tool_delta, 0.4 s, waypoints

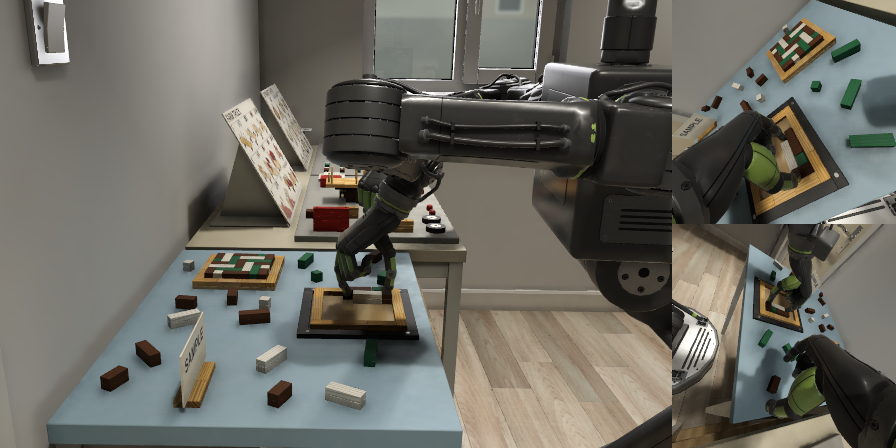R 104 344 1171, 0 100 0, -48 0 -88, 44, tips 15 6 124, 15 87 125, 6 43 74, -10 40 66, -21 39 59. L 55 383 953, 16 99 0, 99 -16 -2, 35, tips 15 -12 124, 15 -82 126, 6 -43 74, -10 -40 66, -21 -39 60. Base. Camera 419, 0 28 96, 100 -1 0

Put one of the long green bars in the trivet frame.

R543589524500500500501t500500500i500500500m500501499r500501499l500500500 L493376463507499506496t501498500i500502500m500500501r500500501l500499500 B500500500
